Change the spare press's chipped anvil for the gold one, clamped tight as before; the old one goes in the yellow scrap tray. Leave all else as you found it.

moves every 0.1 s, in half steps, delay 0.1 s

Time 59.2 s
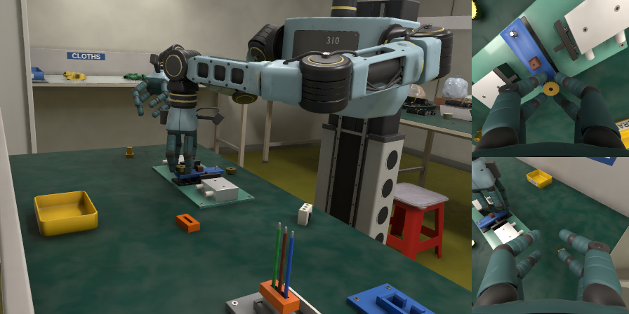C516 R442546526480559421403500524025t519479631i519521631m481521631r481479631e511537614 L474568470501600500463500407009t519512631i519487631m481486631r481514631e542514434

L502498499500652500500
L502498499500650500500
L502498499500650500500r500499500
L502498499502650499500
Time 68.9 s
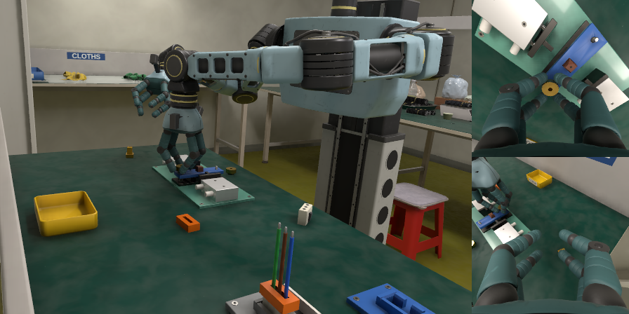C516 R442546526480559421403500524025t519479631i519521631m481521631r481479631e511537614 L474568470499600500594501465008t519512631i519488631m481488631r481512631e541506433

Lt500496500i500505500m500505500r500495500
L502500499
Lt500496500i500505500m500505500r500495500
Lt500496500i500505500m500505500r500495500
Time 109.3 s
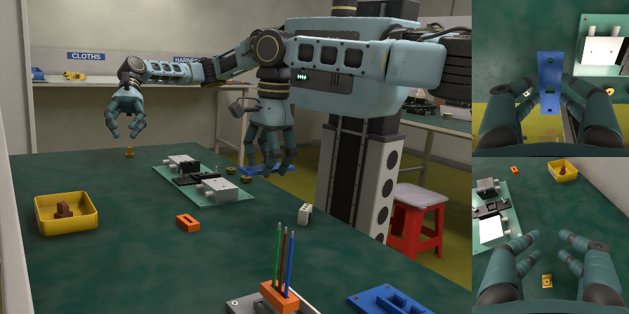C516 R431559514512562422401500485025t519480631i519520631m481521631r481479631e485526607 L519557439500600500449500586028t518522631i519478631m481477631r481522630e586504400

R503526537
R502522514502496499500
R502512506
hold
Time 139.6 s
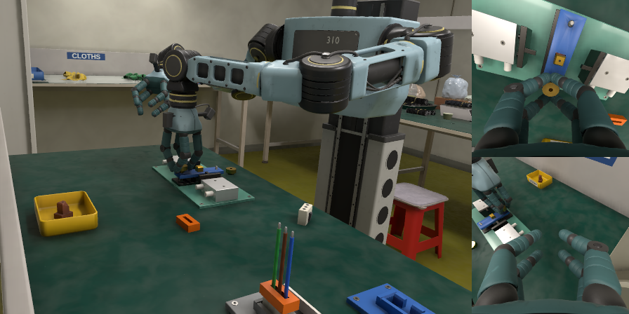C516 R442545526481559421403500524024t519480631i519520631m481521631r481480631e510535615 L474568470500600500572500430000t519505630i519494631m481494630r481506631e542515435

L502498499500504500500t500488495
L504498499500514500500t500488494i500518490
L504498499500544500500i500516491
L504500499500588500500
L504500499500624500500i500517491m500517491
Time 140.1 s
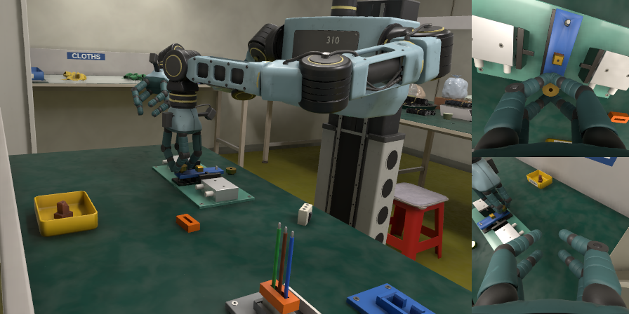C516 R442545526481559421403500524024t519480631i519520631m481521631r481480631e510535615 L474568470500600500561500420000t519503630i519495630m481495630r481506631e542514435

L504498499501642502500t499489495i500519490m500518490r500481490
L502498499501648502500t499488494i500521488m500521489r500478488
L502498499500652500500t499487493i500523486m500522487r500477486
L502498499500652500500
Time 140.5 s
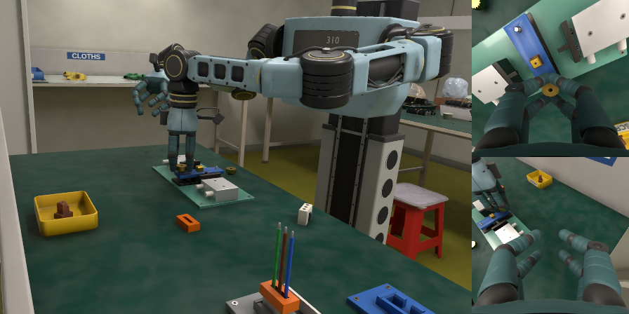C516 R442545526481559421403500524024t519480631i519520631m481521631r481480631e510535615 L474568470500600500483500401000t519503630i519495631m481495630r481505631e542512434

L502498499500652500500
L502498499500652500500t500488493
L503498501500652500500
L503498501500652500500
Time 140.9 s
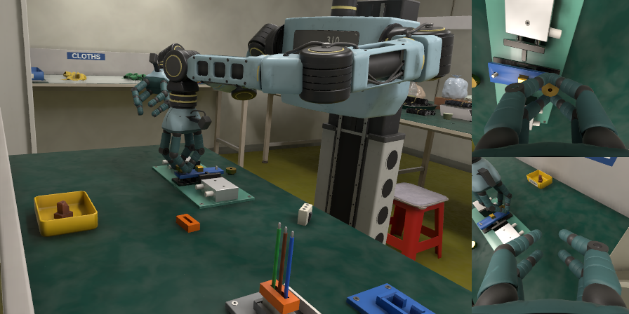C516 R442545526481559421403500524024t519480631i519520631m481521631r481480631e510535615 L474568470500600500408500462000t519502629i519495631m481495630r481505631e542510434

L502498499501652502500
L502498499501652502500
L504498499500652500500e502500499
L504498499500652500500
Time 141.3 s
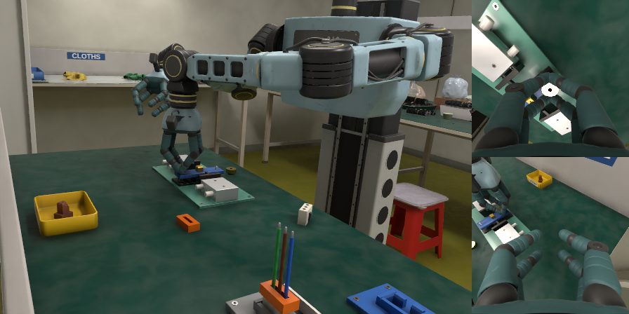C516 R442545526481559421403500524024t519480631i519520631m481521631r481480631e510535615 L474568470500600500412500548000t519503629i519494631m481495630r481505631e541509434

L502498499500652500500
L502498499500652500500
L502498499500652500500
L502498499500652500500
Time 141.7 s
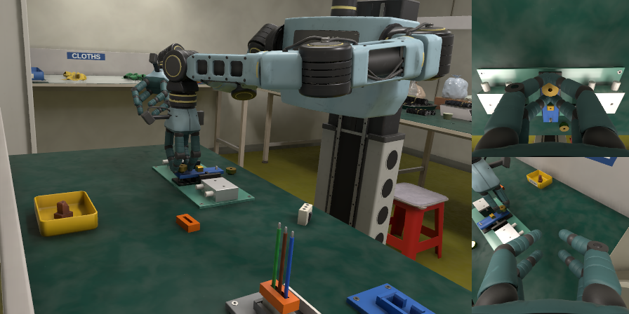C516 R442545526481559421403500524024t519480631i519520631m481521631r481480631e510535615 L474568470500600500472500596000t519502629i519495631m481495630r481505631e541508434

L502498499502652499500
L502498499502652499500
L502498499502650499500
L502498499501650502500
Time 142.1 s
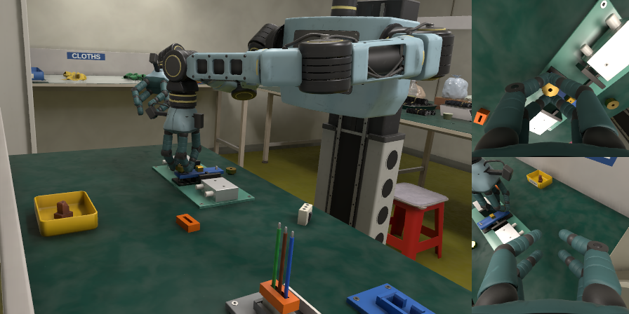C516 R442545526481559421403500524024t519480631i519520631m481521631r481480631e510535615 L474568470501600500557500582000t519502629i519495631m481495630r481505631e541507434

L502498499501652502500
L502498499500652500500
L502498499500652500500
L502498499500626500500
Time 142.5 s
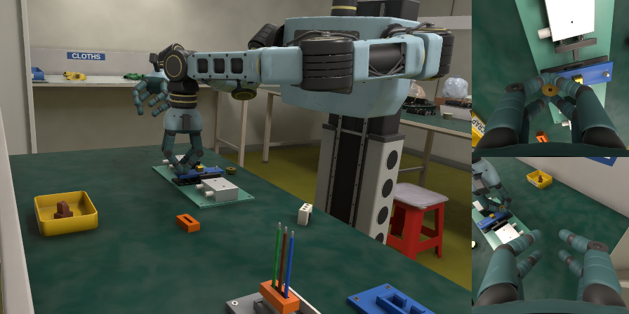C516 R442545526481559421403500524024t519480631i519520631m481521631r481480631e510535615 L474569470500600500600500496000t519502629i519495631m481495630r481506631e541506434

L502498499500578500500
hold
hold
hold
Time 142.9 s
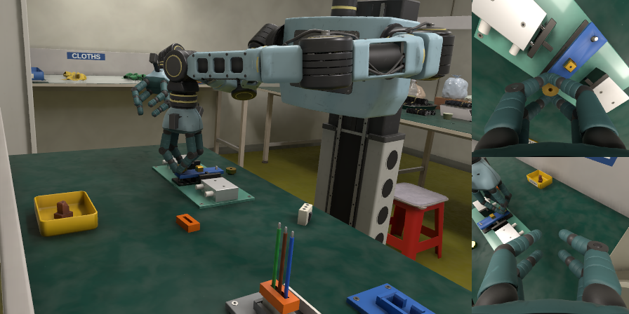C516 R442545526481559421403500524024t519480631i519520631m481521631r481480631e510535615 L474569470500600500593500463000t519502629i519495631m481495630r481505631e541506434

hold
L502498499500488500500i500523486r500478487
L502498499500470500500t500493497i500517490m500515491r500484491
L502498499500430500500t500503500i500504496m500503497r500496497
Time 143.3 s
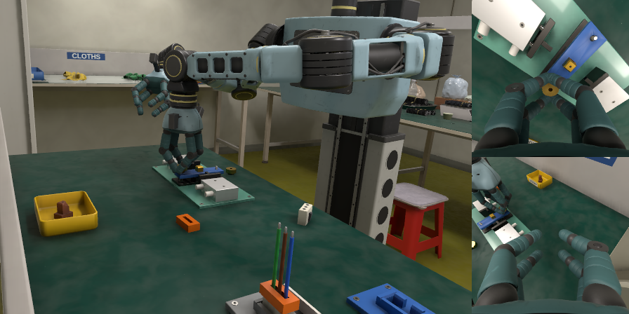C516 R442545526481559421403500524024t519480631i519520631m481521631r481480631e510535615 L474569470500600500594500466000t519502629i519495631m481495630r481505631e541506434

L504498499500392500500t499509502i500494500m500494500r500505500
L504498499500364500500t499510502i500492501m500494501r500506501
L504498499500354500500t499509502i500490502r500506501
L503498501500350500500t500504501i500492502r500505501
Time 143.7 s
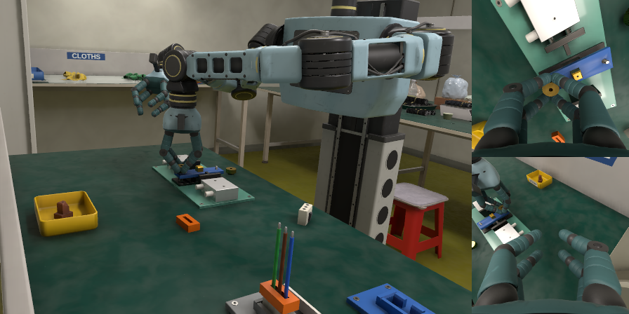C516 R442545526481559421403500524024t519480631i519520631m481521631r481480631e510535615 L474568470501600500596500527004t518511631i519491630m481490631r481509631e541506434

L503498501501348502500t500501500i500497500r500502500e502512499
L503498501499348503500t500499500i500501500
L504500499498348501500i500502500
L504500499500350500500
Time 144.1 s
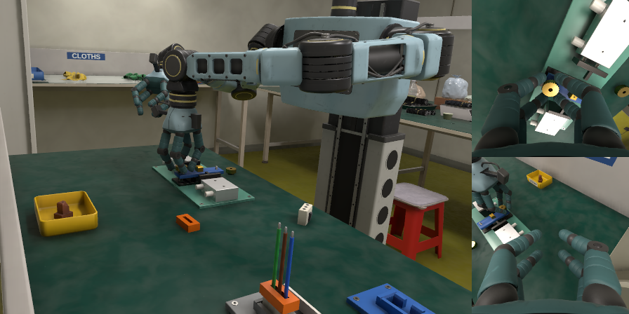C516 R442546526481559421403500524024t519480631i519520631m481521631r481480631e510535615 L474568470500600500539500592009t518513631i519487631m481489631r481512631e541508434

L502500499500350500500
L503498501500350500500
L503498501500348500500
L504498501500348500500
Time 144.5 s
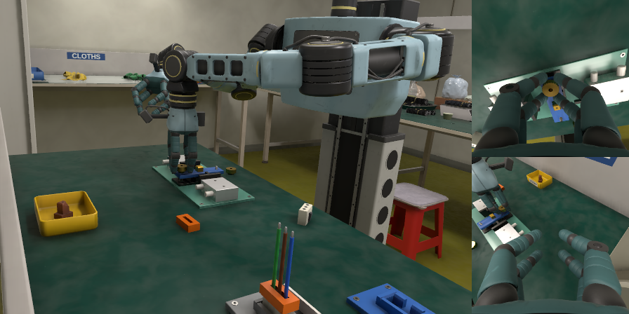C516 R442545526481559421403500524024t519480631i519520631m481521631r481480631e510535615 L474568470500600500444500583008t518512631i519488631m481489631r481512631e541509434

L504498499500348500500
L504500499498350501500
L502500499498350501500
L503500501500350500500
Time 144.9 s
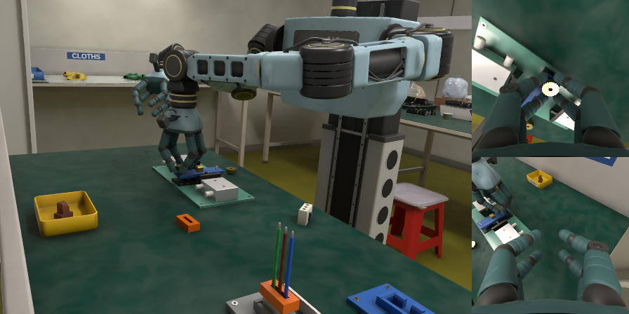C516 R442545526481559421403500524024t519480631i519520631m481521631r481480631e510535615 L474568470500600500402500520008t518512631i519488631m481489631r481512631e542510433

L503498501500348500500e501512504
L502498499500348500500
L502498499500348500500
L502498499500348500500
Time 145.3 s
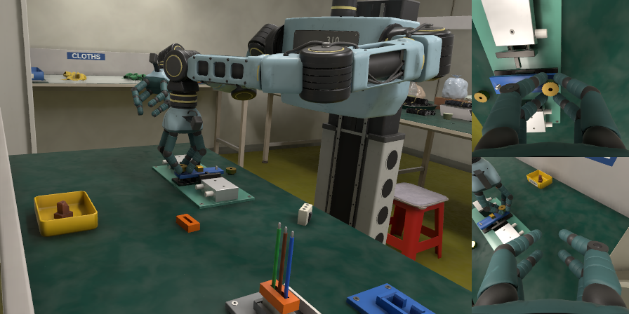C516 R442545526481559421403500524024t519480631i519520631m481521631r481480631e510535615 L474568470500600500431500428008t518512631i519488631m481489631r481512631e542512434

L504498499500350500500
L504498499500350500500
L504500501500350500500
L503500501500348500500e500518508
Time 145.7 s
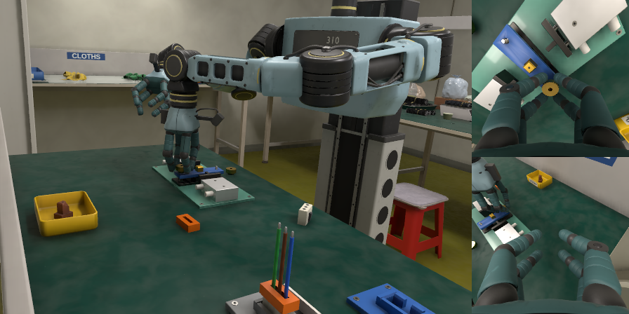C516 R442545526481559421403500524024t519480631i519520631m481521631r481480631e510535615 L474568470500600500512500401008t518512631i519488631m481489631r481512631e542513434

L503500501500356500500
L502498499500398500500
L502500499500446500500
hold
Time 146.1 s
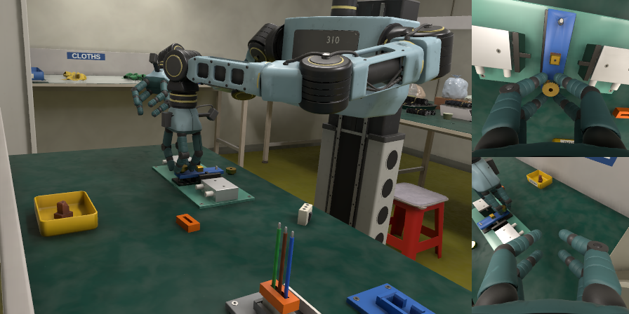C516 R442545526481559421403500524024t519480631i519520631m481521631r481480631e510534615 L474568470500600500569500428008t518512631i519488631m481489631r481512631e542516435

hold
hold
hold
Lt500495500i500505500m500505500r500495500
L504498499
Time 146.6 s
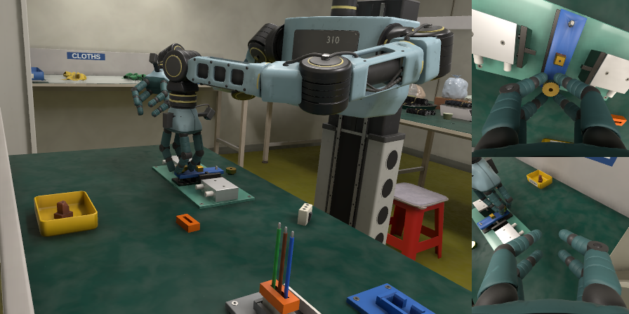C516 R442545526481559421403500524024t519480631i519520631m481521631r481480631e510534615 L474568470500600500572500430004t518510631i519490631m481490631r481510631e542516435

Lt500495500i500506500m500505500r500495500
Li500505500m500504500r500495500
L502498499500504500500t500496498i500506497m500506497r500495498
L502498499500514500500t500491495i500514492m500515492r500487493
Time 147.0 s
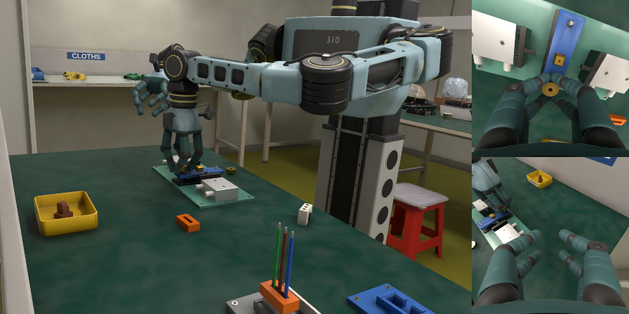C516 R442545526481559421403500524024t519480631i519520631m481521631r481480631e510534615 L474568470500600500571500430000t518508631i519494632m481493632r481507631e542516435

L504498501500544500500t500484492i500523486m500524486r500478487
L504498501500588500500t500486493i500520489m500521489r500480489
L504498499501624502500t500489496i500516492m500517492r500484492
L503498501501644502500t500488494i500519490m500518490r500482490
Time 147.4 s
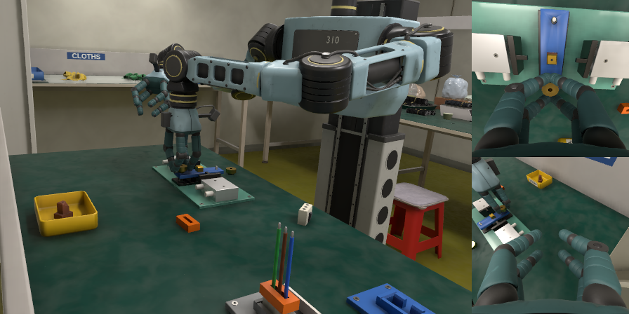C516 R442545526481559421403500524024t519480631i519520631m481521631r481480631e510534615 L474568470500600500527500404000t519505630i519494631m481495631r481506631e542514434

L503498501500650500500t500487493i500521488m500520488r500480488
L502498499500650500500t500486492i500523486m500523486r500477487
L504498499500652500500
L504498499500652500500
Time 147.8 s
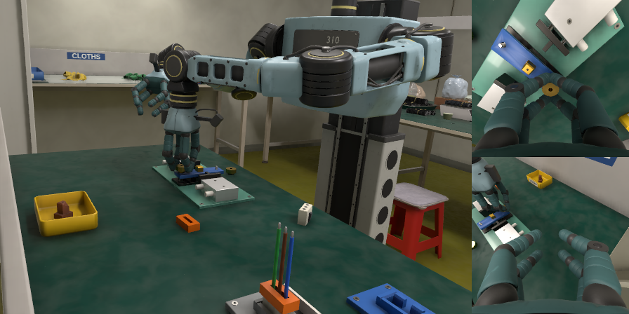C516 R442545526481559421403500524024t519480631i519520631m481521631r481480631e510535615 L474569470500600500451500413000t519505630i519494631m481496631r481506631e542512434

L504498499500652500500
L502498499500652500500
L502498499500652500500
L502498499500652500500
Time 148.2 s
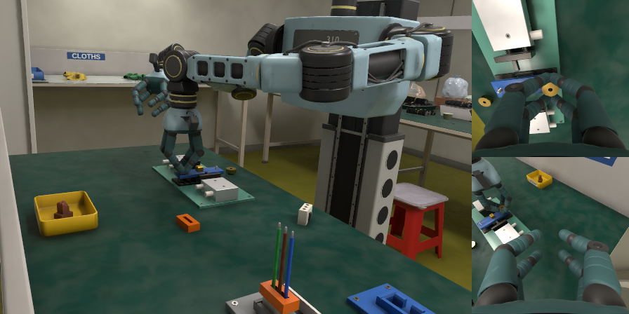C516 R442545526481559421403500524024t519480631i519520631m481521631r481480631e510534615 L474569470500600500401500483000t519503629i519496630m481496631r481506631e542510434

L504498501500652500500
L504498501500652500500
L504498499500652500500
L504496499501652502500m500521487
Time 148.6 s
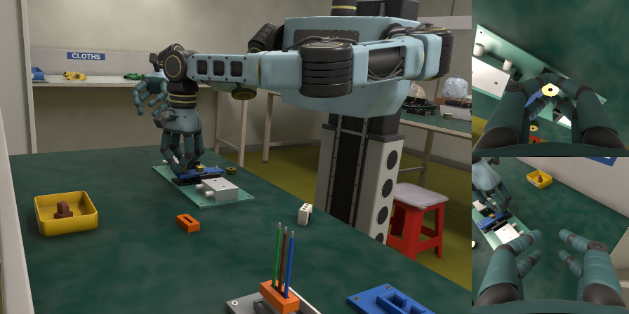C516 R442546526481559421403500524024t519480631i519520631m481521631r481480631e510534615 L474569470501600500425501567000t519503629i519496630m481498630r481504630e541509434

L502496499503650501500
L502496499502650499500r500479487
L502498499500652500500
L503498501500652500500
